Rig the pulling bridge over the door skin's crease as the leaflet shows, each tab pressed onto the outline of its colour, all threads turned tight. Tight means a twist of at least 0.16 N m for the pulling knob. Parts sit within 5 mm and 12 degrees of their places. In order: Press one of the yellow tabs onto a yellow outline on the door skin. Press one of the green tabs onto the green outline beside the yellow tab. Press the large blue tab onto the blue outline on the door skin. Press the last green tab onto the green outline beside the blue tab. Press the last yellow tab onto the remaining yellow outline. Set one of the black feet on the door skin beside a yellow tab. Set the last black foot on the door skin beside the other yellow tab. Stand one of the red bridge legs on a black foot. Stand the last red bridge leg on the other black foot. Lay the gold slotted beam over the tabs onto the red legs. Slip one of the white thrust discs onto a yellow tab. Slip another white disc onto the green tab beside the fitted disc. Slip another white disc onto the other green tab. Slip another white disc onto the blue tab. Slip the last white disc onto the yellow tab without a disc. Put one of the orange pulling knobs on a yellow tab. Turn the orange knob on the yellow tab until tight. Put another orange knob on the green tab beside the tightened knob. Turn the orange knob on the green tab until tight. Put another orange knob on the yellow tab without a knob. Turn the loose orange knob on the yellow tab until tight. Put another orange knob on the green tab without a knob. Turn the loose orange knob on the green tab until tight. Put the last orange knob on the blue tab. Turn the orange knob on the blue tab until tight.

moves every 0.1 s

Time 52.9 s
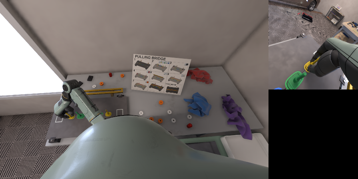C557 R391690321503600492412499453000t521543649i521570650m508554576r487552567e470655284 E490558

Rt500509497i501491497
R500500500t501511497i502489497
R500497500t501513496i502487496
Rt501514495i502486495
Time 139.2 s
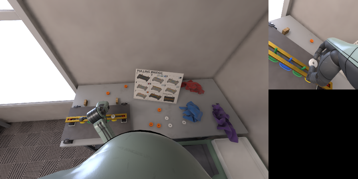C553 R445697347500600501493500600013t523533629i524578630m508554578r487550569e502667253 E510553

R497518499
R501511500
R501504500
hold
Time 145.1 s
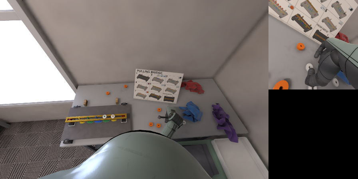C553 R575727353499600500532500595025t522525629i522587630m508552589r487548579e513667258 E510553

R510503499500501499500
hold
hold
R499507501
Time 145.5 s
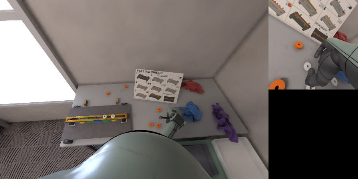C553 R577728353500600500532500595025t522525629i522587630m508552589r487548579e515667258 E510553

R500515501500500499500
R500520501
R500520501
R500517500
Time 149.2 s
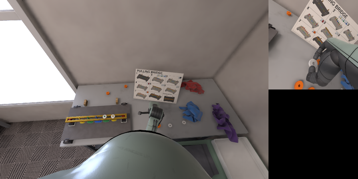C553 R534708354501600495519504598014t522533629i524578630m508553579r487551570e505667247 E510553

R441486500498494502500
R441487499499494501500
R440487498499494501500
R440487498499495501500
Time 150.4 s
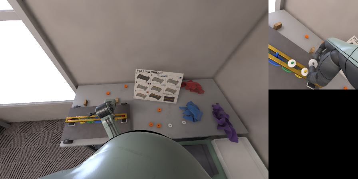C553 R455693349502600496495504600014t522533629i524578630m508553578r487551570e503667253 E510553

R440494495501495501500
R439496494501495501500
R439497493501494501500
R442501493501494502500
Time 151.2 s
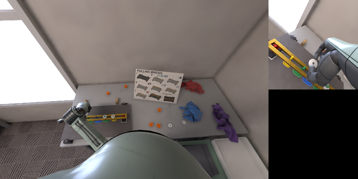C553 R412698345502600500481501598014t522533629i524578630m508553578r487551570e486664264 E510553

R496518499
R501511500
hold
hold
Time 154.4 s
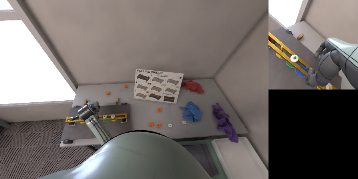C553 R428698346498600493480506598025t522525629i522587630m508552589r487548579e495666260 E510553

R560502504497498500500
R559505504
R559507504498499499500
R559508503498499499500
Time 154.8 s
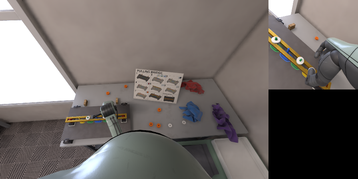C553 R458700347497599489477510597026t522525629i522587630m508552589r487548580e504667252 E510553

R557508502498499499500
R556509502
R556510501499500499500
R556511501499500499500
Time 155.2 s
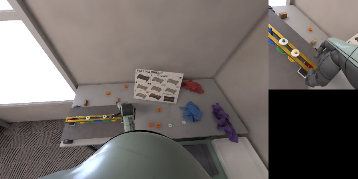C553 R483704348497599487476512596026t522525629i522587630m508552589r487548580e506667245 E510553

R555511500
R555512499
R556512498
R556512497501500498500
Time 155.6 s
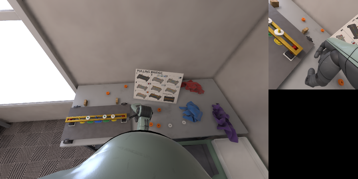C553 R508709347497599487476512596026t522525629i522587630m508552589r487548580e505667244 E510553

R556513497
R556514496501500499500
R557514495502501499500
R558515494503501498500
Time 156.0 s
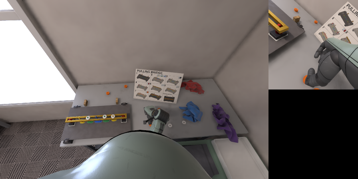C553 R534715344497600491476509597026t522525629i522587630m508552589r487548580e505667247 E510553

R558515493503501498500
R557515492502502498500
R557515492502502498500
R557515492503502499500
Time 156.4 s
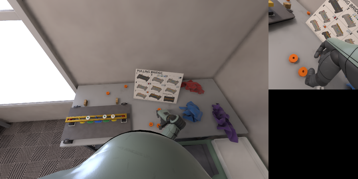C553 R560722341498600495478504598026t522525629i522587630m508552589r487548580e510667253 E510553

R554514492503502499500
R548513492503501498500
R537510494502501498500
R524507496501501499500
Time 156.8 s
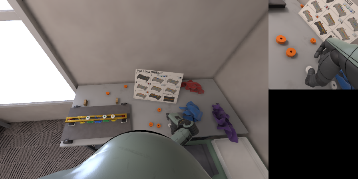C553 R579728338499600500480500598026t522525629i522587630m508552589r487548580e520666259 E510553

R513503498
hold
R500500500500500499500
hold
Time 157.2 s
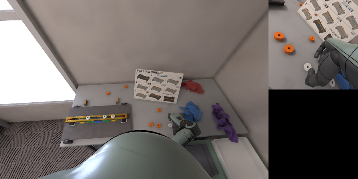C553 R581728337499600500480500598026t522525629i522587630m508552589r487548580e522665260 E510553

hold
R500505500
R500512500500501499500
R500517499
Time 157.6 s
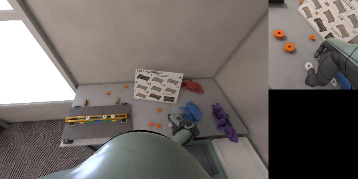C553 R581732337500600500481500598026t522525629i522587630m508552589r487548580e522666259 E510553

R500519499
R501517500
R500514500
R500508500
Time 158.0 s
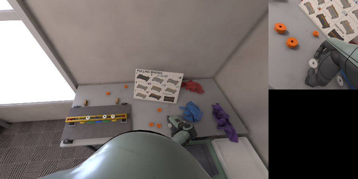C553 R581739337500600500481500598025t522525629i522587630m508552589r487548580e522665260 E510553

hold
hold
Rt500502500i500498501
Rt500505500i500496501
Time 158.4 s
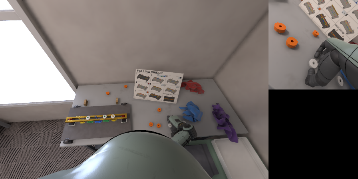C553 R581739337500600501481499598024t522526629i522586630m508552589r487548580e523665260 E510553

hold
Rt500504500i501495500
Ri501495500
Rt500502500i501495500
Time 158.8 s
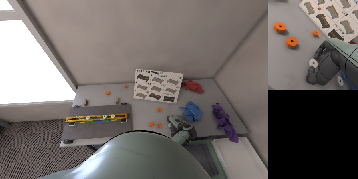C553 R581739337500600500481500598016t522531629i523580630m508552589r487548580e523665260 E510553

Rt500502500i500496501
Rt500503500i500496501
Rt500499499i499500500
Rt500501499i500498499m500500498r500500498
Rt500502499m500500496r500500496
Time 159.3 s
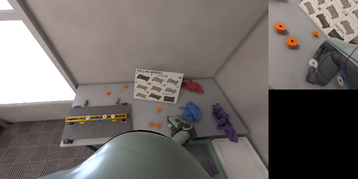C553 R581739337500600500481500598015t522531628i523578630m508552589r487548579e523665260 E510553

Rt500504499i500497499
Rm500500496r500500496
Ri500496499m500500496r500500497
Rm500500496r500500497
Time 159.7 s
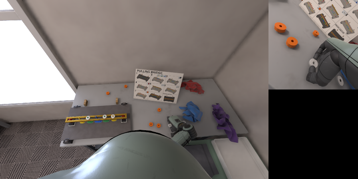C553 R581739337500600500481500598013t522533628i523578630m508552583r487548574e522665260 E510553

R500499500m500500496r500500497
R500494500
R500488500i501496499m500501497r500501498
R500484500
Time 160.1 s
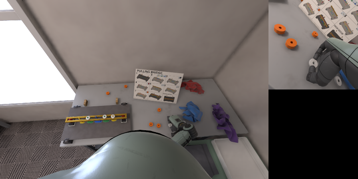C553 R581736337500600500481500598013t522533628i523578630m508553579r487549571e522665259 E510553

R498480500
R491473502499500500500r500501498
R481468504499499500500
R466468507498499500500
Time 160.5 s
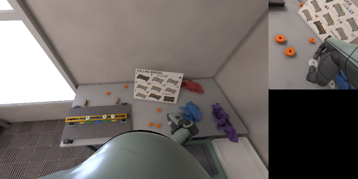C553 R577724338501600500481500598013t522533628i524578630m508553578r487550569e518666258 E510553

R453472510497499501500
R446476511497499501500
R443479510498499501500
R443481510498499501500
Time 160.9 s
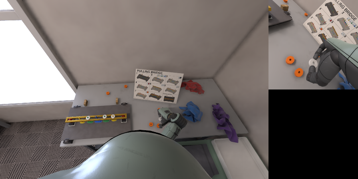C553 R554713342501600496480505598013t522533628i524578630m508553578r487550569e509667252 E510553

R443483509498498501500
R442484508498499501500
R441485508499499501500
R442486507499499501500
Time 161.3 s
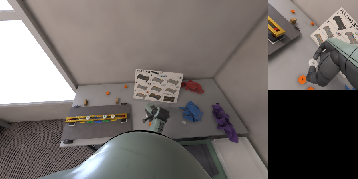C553 R528705346502600492478508597013t522533628i524578630m508553578r487550569e505667246 E510553

R444487506
R445488505
R446489504
R446490503
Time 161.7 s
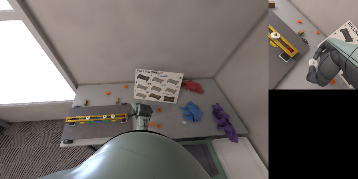C553 R507700348502600492478509597013t522533628i524578630m508553578r487550569e505667244 E510553

R445490502
R445490501
R445490501501500502500
R446492500502500502500
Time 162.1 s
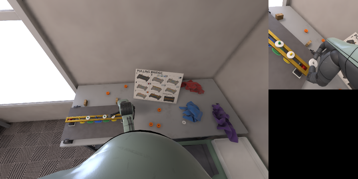C553 R479695349501600492478508597013t522533628i524578630m508553578r487550569e506667246 E510553

R446493498502501501500
R445493497502501501500
R442495497502501501500
R441497497502501500500
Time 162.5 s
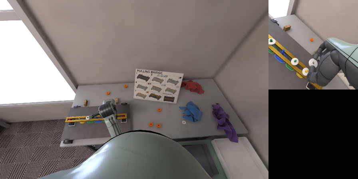C553 R454692348501600496480504598013t522533628i524578630m508553578r487550569e503667253 E510553

R442500496503501500500
R447506495503500501500
R460514496502500501500
R475519498
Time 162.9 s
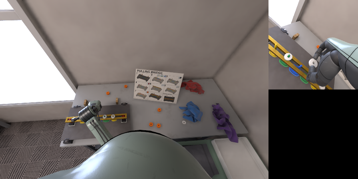C553 R431695346502600500481501598013t522533628i524578630m508553578r487550569e496666259 E510553

R490520499
R499517500
R501509500
hold
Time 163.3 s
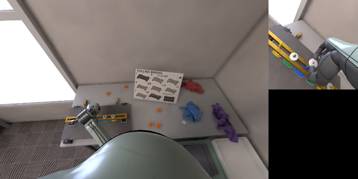C553 R428702346501600500481501598013t522533628i524578630m508553578r487550569e496667258 E510553

hold
hold
R501507499501500501500
R502513499502500501500
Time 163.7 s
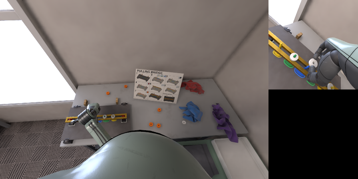C553 R428703346500600500481500598013t522533628i524578630m508553578r487550569e497667257 E510553

R502514499
R500512499
R500510500
R500508500
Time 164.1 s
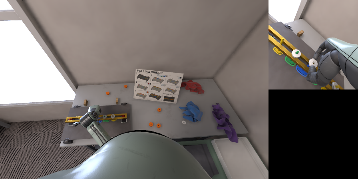C553 R428709346500600501481499598013t522533628i524578630m508553578r487550569e498667256 E510553

R500509500
R500511500t500501500i500495498
R500510500
R500507500
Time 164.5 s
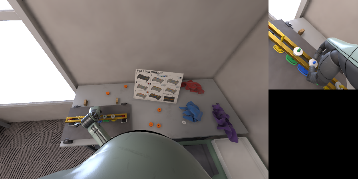C553 R428713346500600501481499598013t522533629i523578630m508553578r487550569e499667255 E510553

R500504500
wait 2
Rt500501500i500498499
Rt499500500i500499500
Rt500499500i500501500
hold
Rt500498500i500501500
Rt500498500i500501500
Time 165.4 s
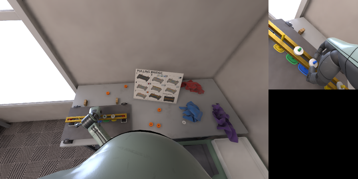C553 R428714346500600502481499598015t522532629i523579630m508553578r487550569e499667255 E510553

Rt500494501i499506500m500500501r500500501
Rt500494500i499507500m500499505r500499505
Rt500494500i499507500m500499508r500499507
Ri500503500m500499508r500499507
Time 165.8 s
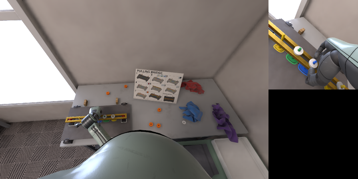C553 R428714346500600501481499598024t522526629i522586630m508552583r487549573e499667255 E510553

Ri500499500m500500506r500499506
R500499500t500502500
Rt500503500m500500502
Rm500500501
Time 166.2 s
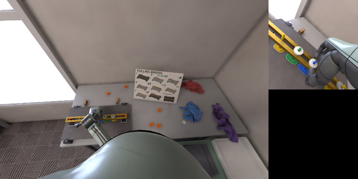C553 R429714346500600501481499598024t522526629i522585630m508552589r487548579e499667255 E510553

R500495500r500500501
R500488500
R500479500
R500471500
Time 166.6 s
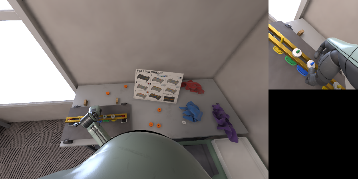C553 R429710346500600502481498598022t522527629i522585630m508552589r487548580e498667255 E510553

R500472500
R500479500
R500487501
hold
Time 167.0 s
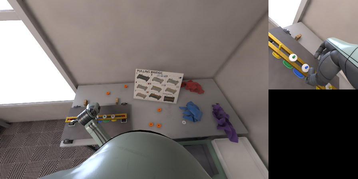C553 R429699346500600502481498598022t522527629i522585630m508552589r487548580e497667257 E510553

R500499500
hold
hold
B504500498
B515500492
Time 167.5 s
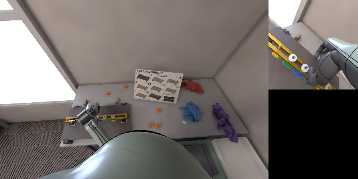C553 R429699346500600502481498598022t522527629i522585630m508552589r487548580e497667258 E510553

B528500485
B537499481
B536499482
R501501502 B527500488
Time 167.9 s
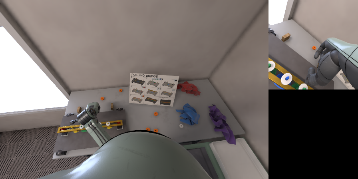C553 R428699345500600501481499598022t522527629i522585630m508552589r487548580e496667256 E510553

B513500495
hold
hold
hold
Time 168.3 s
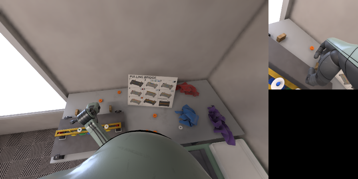C552 R429699346500600502481498598022t522527629i522585630m508552589r487548580e497667259 E510553

hold
hold
hold
hold
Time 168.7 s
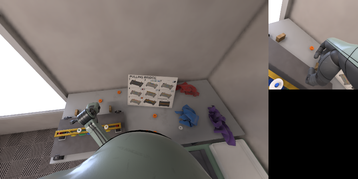C553 R428699345500600501481499598022t522527629i522585630m508552589r487548580e496667256 E510553

R509500500500503500500t500498500i500502500
R520502505500507500500i500503500
R534503509500511500500
R545503510500514500500
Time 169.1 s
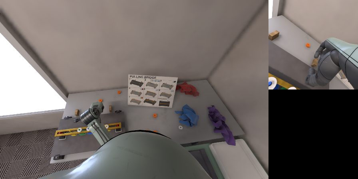C553 R437700348500600501491499600025t522526629i522587630m508552589r487548580e499667255 E510553

R553504509500517500500
R557504508501519500500
R559506508501520499500
R560506508500520499500
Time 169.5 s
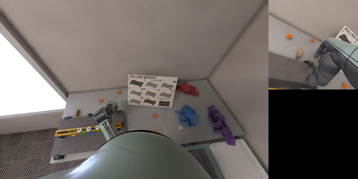C553 R462702352500600502519498598025t522526629i522588630m508552589r487548580e505667250 E510553

R560506507500520499500
R560506505500521499500
R560506503501521499500
R560506501501520498500
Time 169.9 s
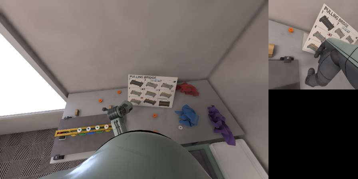C553 R489704354499600502548499588025t522526629i522588630m508552589r487548580e507667245 E510553

R560507499500520498500
R560508498500521499500
R560508496500521499500
R560508494500520499500
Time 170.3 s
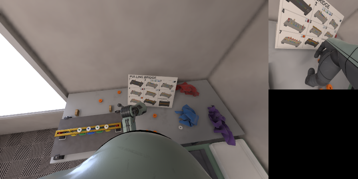C553 R516708352500600501573499568025t522526629i522588630m508552589r487548580e506667244 E510553

R560508493500520499500
R559508491500521498500
R559509489500521498500
R558510488500520498500
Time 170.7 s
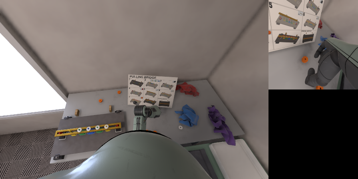C553 R542712348500600501590499543025t522526629i522588630m508552589r487548580e505667246 E510553

R558511486500520499500
R558511485500520499500
R557511483500520499500
R557512483500520498500
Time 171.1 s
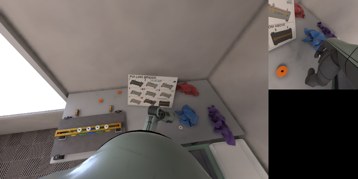C553 R568717341500600501599500513025t522526629i522588630m508552589r487548580e507667252 E510553

R556514482499520499500
R555514483499519499500
R551515485499517499500
R544515487499515499500
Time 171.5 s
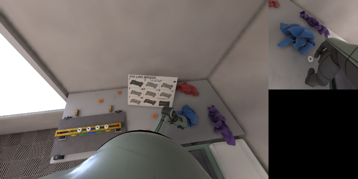C553 R592723333500600500599500485025t522526629i522588630m508552589r487548580e514666261 E510553

R531511491500511499500
R519507495500507499500
R509504497
hold
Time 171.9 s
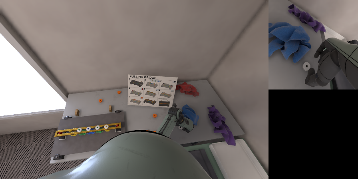C553 R602727330500600500596500474025t522526629i522588630m508552589r487548580e519665266 E510553

hold
hold
R500508503
R501516504i500499500
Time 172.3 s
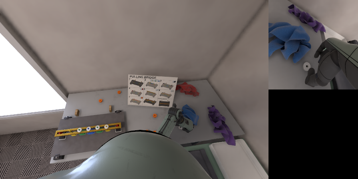C553 R602728331500600500596500474025t522526629i522588630m508552589r487548580e519665266 E510553

R501520502
R500521501
R500518500500500500500
R500512500
